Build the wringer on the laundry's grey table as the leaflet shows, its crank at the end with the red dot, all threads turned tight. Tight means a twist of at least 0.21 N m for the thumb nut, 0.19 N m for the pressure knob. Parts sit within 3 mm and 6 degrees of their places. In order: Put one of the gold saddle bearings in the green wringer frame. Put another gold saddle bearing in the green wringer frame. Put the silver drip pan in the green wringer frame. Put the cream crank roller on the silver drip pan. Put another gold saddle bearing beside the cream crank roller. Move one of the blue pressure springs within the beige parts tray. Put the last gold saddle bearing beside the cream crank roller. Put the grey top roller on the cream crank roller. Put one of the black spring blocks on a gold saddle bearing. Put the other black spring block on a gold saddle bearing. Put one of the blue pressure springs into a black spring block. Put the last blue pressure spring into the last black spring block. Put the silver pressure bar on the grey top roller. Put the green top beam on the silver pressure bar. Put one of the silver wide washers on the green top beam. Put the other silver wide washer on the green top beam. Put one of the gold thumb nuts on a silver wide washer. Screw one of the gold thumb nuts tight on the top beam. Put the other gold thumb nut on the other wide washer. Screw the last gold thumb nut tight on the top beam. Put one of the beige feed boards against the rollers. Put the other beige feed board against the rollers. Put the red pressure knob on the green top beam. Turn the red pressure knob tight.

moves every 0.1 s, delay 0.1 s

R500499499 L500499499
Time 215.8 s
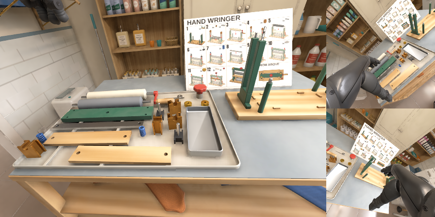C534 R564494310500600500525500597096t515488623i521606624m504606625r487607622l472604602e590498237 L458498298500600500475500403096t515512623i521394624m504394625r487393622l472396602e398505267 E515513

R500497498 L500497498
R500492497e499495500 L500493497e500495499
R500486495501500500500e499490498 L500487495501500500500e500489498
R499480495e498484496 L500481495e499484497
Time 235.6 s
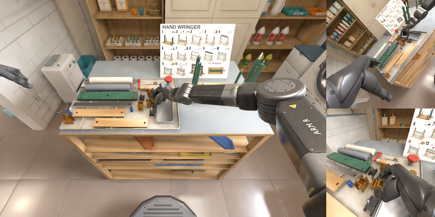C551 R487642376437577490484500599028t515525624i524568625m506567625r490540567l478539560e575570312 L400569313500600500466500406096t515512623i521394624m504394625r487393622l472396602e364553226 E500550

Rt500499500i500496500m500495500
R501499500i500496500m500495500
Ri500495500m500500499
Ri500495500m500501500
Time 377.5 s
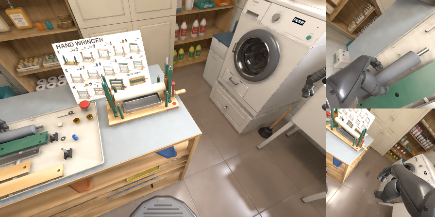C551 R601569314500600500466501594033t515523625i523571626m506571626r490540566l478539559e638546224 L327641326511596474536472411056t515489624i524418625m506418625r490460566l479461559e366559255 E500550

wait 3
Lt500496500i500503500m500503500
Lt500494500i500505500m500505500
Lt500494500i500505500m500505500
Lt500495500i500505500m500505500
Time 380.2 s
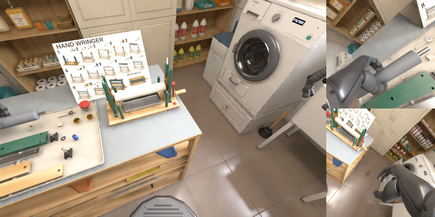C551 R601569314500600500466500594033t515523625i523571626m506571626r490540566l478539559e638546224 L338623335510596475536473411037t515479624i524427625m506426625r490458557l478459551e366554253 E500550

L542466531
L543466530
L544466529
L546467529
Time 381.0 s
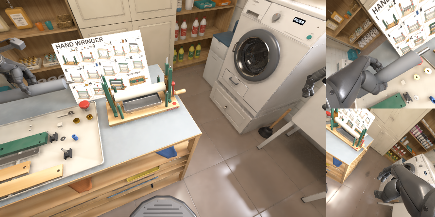C551 R601569314500600500466501594033t515523625i523571626m506571626r490540566l478539559e638546224 L372600357510596474535473410037t515479624i524427625m506426625r490458556l478458551e371547269 E500550

L550473523
L551473522
L552475520e522485528
L553475518
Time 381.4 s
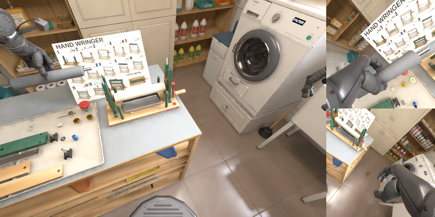C551 R601569314500600499466501594033t515523625i523571626m506571626r490540566l478539559e638545223 L391590367510596474535473410037t515479624i524427625m506426625r490458556l478458551e378543280 E500550

L554477516500501500500
L555479515
L556482513
L557484511e530488524
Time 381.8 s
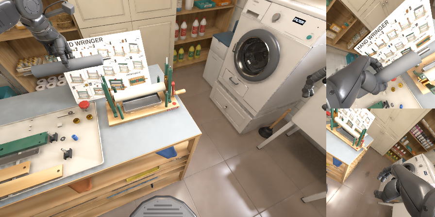C551 R601569314500600499466501594033t515523625i523571626m506571626r490540566l478539559e638546223 L415581374509596474534472410037t515479624i524427625m506426625r490458556l478458551e390537293 E500550

L557486508e530487521
L558488505e531489520
L559490503e531492518
L559493500e532494518
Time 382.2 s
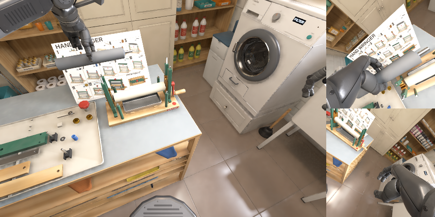C551 R600569314500600499466501594033t515523625i523571626m506571626r490540566l478539559e637546223 L434577378509596474534472410037t515479624i524427625m506426625r490458556l478458551e399534299 E500550

L558495498500501500500e532495516
L558498496e533497515
L557505494e533498514
L551514493e529503512
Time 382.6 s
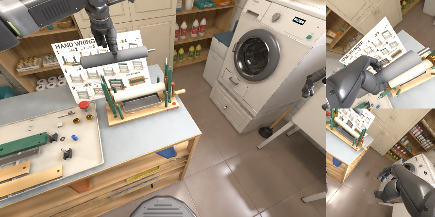C551 R600569314500600499466501594033t515523625i523571626m506571626r490540566l478539559e637546223 L458576378509596474533473410037t515479624i524427625m506426625r490458556l478458551e412532306 E500550

L537524494e521509510
L518531497e508516506
L503528498500500499500e500514503
L497515499e498507501
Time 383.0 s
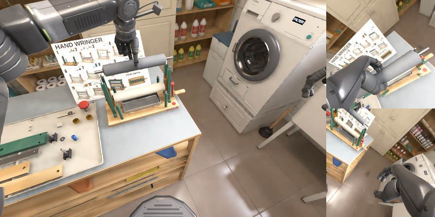C551 R600570314500600499466501594033t515523625i523571626m506571626r490540566l478539559e637546223 L473587376509596474533472410037t515479624i524427625m506426625r490458556l478458551e419537310 E500550

hold
hold
hold
hold
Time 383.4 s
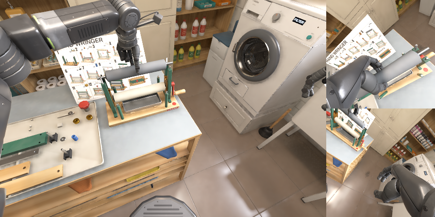C551 R600569314500600499466501594033t515523625i523571626m506571626r490540566l478539559e637545223 L473590376510596474533472410037t515479624i524427625m506426625r490458556l478458551e419537310 E500550

hold
hold
L497496498
hold
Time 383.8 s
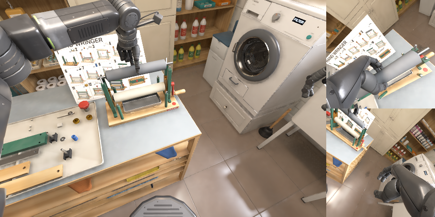C551 R600570314500600499466501594033t515523625i523571626m506571626r490540566l478539559e637545223 L473590376509596474533472410037t515479624i524427625m506426625r490458556l478458551e419537310 E500550

hold
hold
L498504499
L498512499501499501500
L497520498
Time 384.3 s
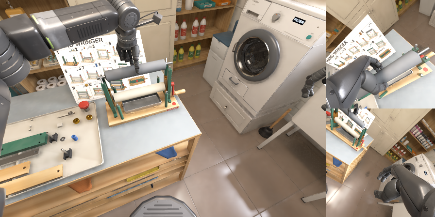C551 R600570314500600499466501594033t515523625i523571626m506571626r490540566l478539559e637545223 L473590376510596474533472410037t515479624i524427625m506426625r490458556l478458551e419537310 E500550

L498521498
L499522499
L499522499
L499521499
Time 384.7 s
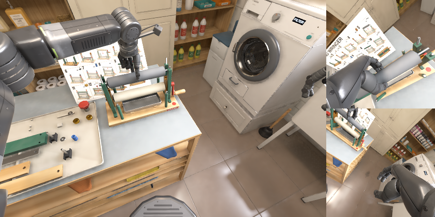C551 R600570314500600499466501594033t515523625i523571626m506571626r490540566l478539559e637546223 L473600376509596475534473410037t515479624i524427625m506426625r490458556l478458551e418542311 E500550

L499519499e501507501
L499514499
L499509499
L499504499t504471491i497517496
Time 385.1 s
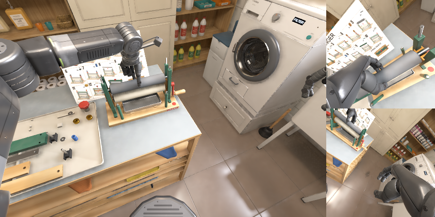C551 R600570314500600499466501594033t515523625i523571626m506571626r490540566l478539559e637545223 L473609376509596475534473410037t515479624i524427625m506426625r490458556l478458551e418546311 E500550

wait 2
L499499499t503478494i499512497m500512496
Lt501492499i500504499m500504499
Lt500501500i500499500m500499500
Lt500501500i500499500
Lt500501500i500498500m500498500
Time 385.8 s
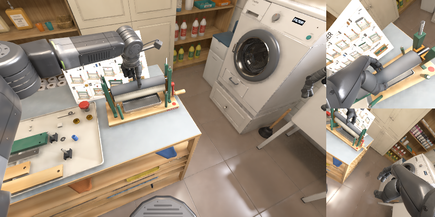C551 R600570314500600499466501594033t515523625i523571626m506571626r490540566l478539559e637546223 L473610376509596475534473410040t515481624i523425625m506425625r490458556l478458551e418547311 E500550

Lt500502500i500498500m500498500
Lt500506500i500495500m500494500r500501501l500501501
Lt500506500i500495500r501503503l500500503
Lt500504500i500497500m500497500r500502506l500501504
Ll501502506
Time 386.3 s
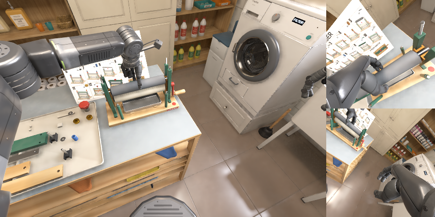C551 R600570314500600499466501594033t515523625i523571626m506571626r490540566l478539559e637546223 L473610376509596475534473410052t515487624i523420625m506419625r490460558l478458553e418547311 E500550

Lr500500503
Lr500500502l500501502
Lr500500502l500500502
Lt500499500r500500502
Lr500500502
Lr500500502
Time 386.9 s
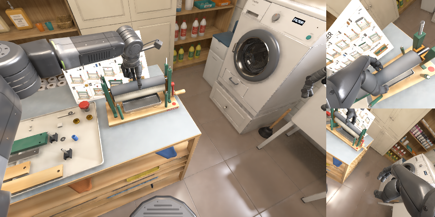C551 R600570314500600499466501594033t515523625i523571626m506571626r490540566l478539559e637546223 L473610376509596475534473410052t515487624i523420625m506419625r490460564l478460559e418547311 E500550

L499495499l501501501
L499488499
L499481499
L499479499
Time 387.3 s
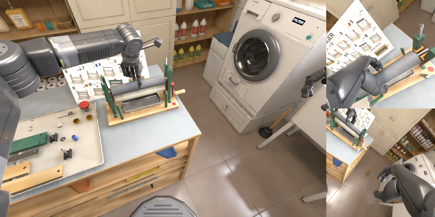C551 R600570314500600499466501594033t515523625i523571626m506571626r490540566l478539559e637546223 L473608376509596475534473410052t515487624i523420625m506419625r490460566l479461560e418546311 E500550

L499484499
hold
hold
hold
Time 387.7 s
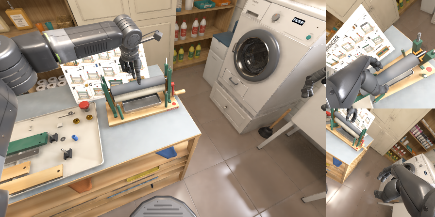C551 R600570314500600499466501594033t515523625i523571626m506571626r490540566l478539559e637546223 L473603376509596475534473410052t515487624i523420625m506419625r490460566l479461560e418543311 E500550

hold
L499499499
Lt500501500i500499500m500501500
Lt500506501i498492502m500512495
Lt500515501i495484501m499529479
Lt501520500i495479499m500534460
Lt500519498i494484497m501523457
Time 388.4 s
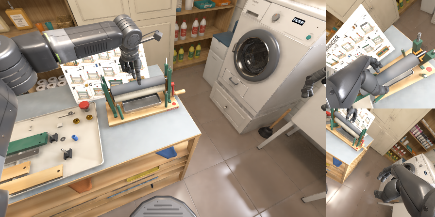C551 R600570314500600499466501594033t515523625i523571626m506571626r490540566l478539559e637546223 L473603376509596475534473410057t515497626i520407627m505441612r490460566l479461560e418543311 E500550

Li496491497m501509475
Lm501502491
Lm500500495
hold
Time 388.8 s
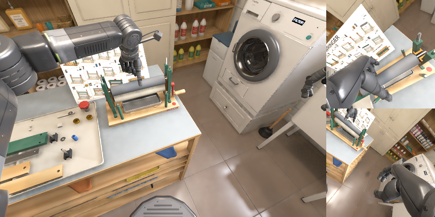C551 R600570314500600499466501594033t515523625i523571626m506571626r490540566l478539559e637546223 L473603376509596475534473410069t515511623i515398625m506457578r490460566l479461560e418543311 E500550

hold
hold
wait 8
L497483500500501500500t501496501i499500500
L492468501500503500500t501488501i500506500
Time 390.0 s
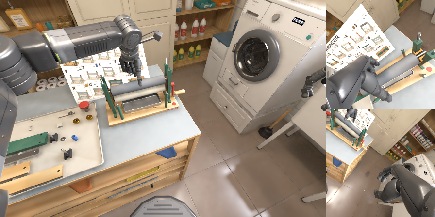C551 R600570314500600499466501594033t515523625i523571626m506571626r490540566l478539559e637546223 L473603376509596475534473410069t515512623i515399625m506456574r490460566l479461560e418543311 E500550

L480463503501509501500t500484501i500511500e488482493
L468472504502515503500t500486501i500511500e479486489
L460481505503519504500t500487500i500511500e474491487
L459485504503520504500t500487500i500512500
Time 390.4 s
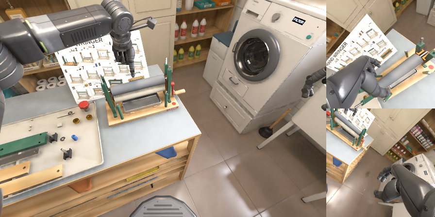C551 R600570314500600499466501594033t515523625i523571626m506571626r490540566l478539559e637546224 L466591377504597475524475406049t515497624i515409625m506456574r490460566l479461560e414538309 E500550

L459489501503520503500t500488500i500511500
L460491498503520503500t500489500i500511500
L459495495504520503500t500491500i500512500
L459498491504520503500t500492500i500506500
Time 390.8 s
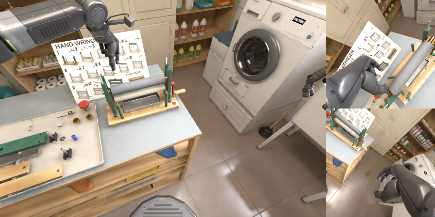C551 R600569314500600499466501594033t515523625i523571626m506571626r490540566l478539559e637546224 L450586378493598480499480402028t515482625i515423626m506456574r490460566l479461560e402537302 E500550

L458501488504520503500t500498500i500505500
L459503485504520502500e466506472
L459507483504520502500t500497499i500507499l500500499
L458510480504519501500t500498500i500501500l500500499
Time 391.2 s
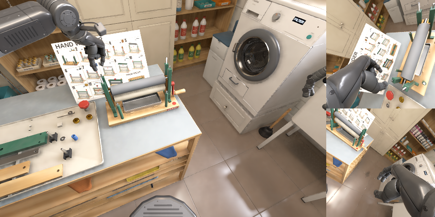C551 R600569314500600500466501594033t515523625i523571626m506571626r490540566l478539559e637546224 L434587374485598488473484405018t515477625i515431626m506457574r490460566l479461560e389540293 E500550

L458514477504519501500l500499500
L458516474504520501500l500500501
L459519470504520501500
L459521468504520501500
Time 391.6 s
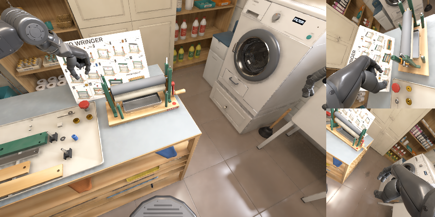C551 R600569314500600500466501594033t515523625i523571626m506571626r490540566l478539559e637546224 L418592366481598498450489414015t515475625i515432626m506457574r490460566l479461560e377545279 E500550

L460524466504519500500
L460526465505519500500
L461528463504518499500
L463529462504518499500
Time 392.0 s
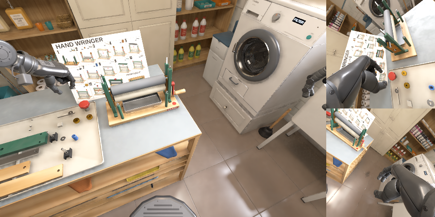C551 R601569314500600500466501594033t515523625i523571626m506571626r490540566l478539559e638546224 L403601354481598510429493430016t515475625i515432626m506456574r490460566l478461560e368551261 E500550

L465530462503517499500
L467531462504516500500
L467532462503516500500
L469533463503515499500
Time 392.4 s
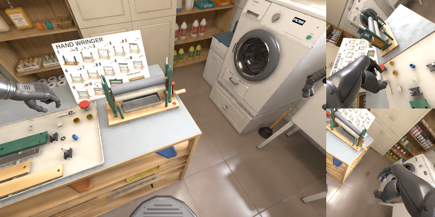C551 R601569314500600500466500594033t515523625i523571626m506571626r490540566l478539559e638546224 L389612339486597519415498447016t515475625i515432626m506456574r490460566l478461560e364553245 E500550

L476533472502512499500
L485532483502507500500
L494522493500504500500
hold
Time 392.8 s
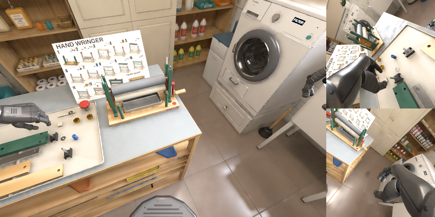C551 R601569314500600500466500594033t515523625i523571626m506571626r490540566l478539559e638546224 L380625328490596524408500462016t515475625i515432626m506456574r490460566l478461560e363553238 E500550

hold
hold
hold
hold
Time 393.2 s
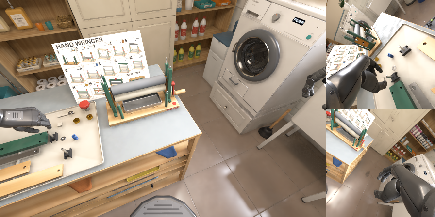C551 R601569314500600500466500594033t515523625i523571626m506571626r490540566l478539559e638546224 L379628327490597524407500463016t515475625i515432626m506456574r490460566l478461560e363554238 E500550

hold
L502500502
L502500503
hold
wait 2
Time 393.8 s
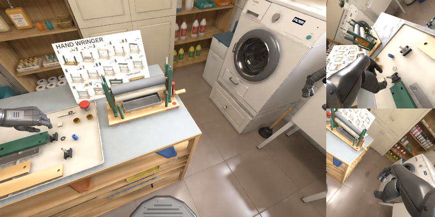C551 R601569314500600500466500594033t515523625i523571626m506571626r490540566l478539559e638546224 L380628328490597524407500463016t515475625i515432626m506456574r490460566l478461560e363554239 E500550

L500508500
L499516500
L499521501
L499517501501500500500
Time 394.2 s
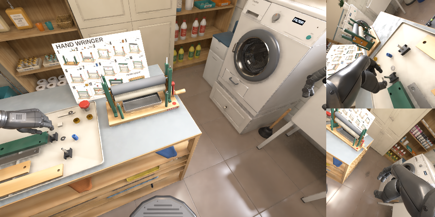C551 R601569314500600500466500594033t515523625i523571626m506571626r490540566l478539559e638546224 L379632328491597524407500463016t515475625i515432626m506456574r490460566l478461560e363554240 E500550

L501511501
hold
hold
hold
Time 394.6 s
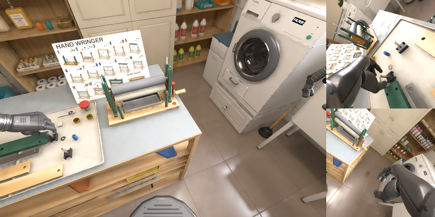C551 R601569314500600500466500594033t515523625i523571626m506571626r490540566l478539559e638546224 L379636328491596525407500463016t515475625i515432626m506456574r490460566l478461560e363555241 E500550

Lt500494500i500506500
hold
Lt500494500i500507500
Lt500495500i501507500
Lt500495500i501507500
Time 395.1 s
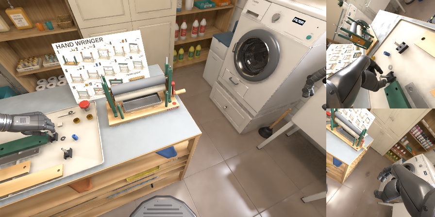C551 R601569314500600500466500594033t515523625i523571626m506571626r490540566l478539559e638546224 L379636328491596525407500463007t515469625i516437626m506456574r490460566l478461560e363555241 E500550

Lt500495500i501507500
Lt499495500i500507500
Lt499495500i500504500
Lt500497499i501506498l500500499
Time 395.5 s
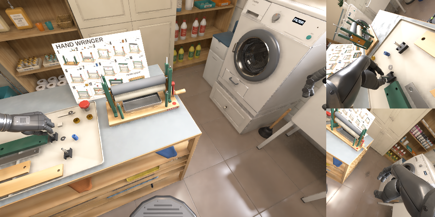C551 R601569314500600500466500594033t515523625i523571626m506571626r490540566l478539559e638546224 L379636328491596525407500463000t515465625i516444627m506456574r490460566l478461560e363555241 E500550

Lt501492497i501509497m500500498r500499498l500500498
Lt502491496i502511496m500500497r500500497l501500497
Lt502488496m500500497r500500497l501499497
Lt501489497i502511497m500500497r500500497
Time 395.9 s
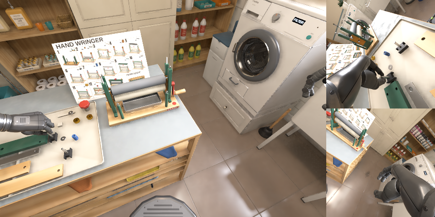C551 R601569314500600500466500594033t515523625i523571626m506571626r490540566l478539559e638546224 L379636328491596525407500463000t515464625i516446626m506456572r490460564l478461558e363555241 E500550

L500497500m500500497r500500497l501499498
L500483500t500491498i501510497m500500497r500500497l500500498
L501468502t501492498i501508497m500500497r500500497l500500498
L509454506m500500497r500499498l500500498
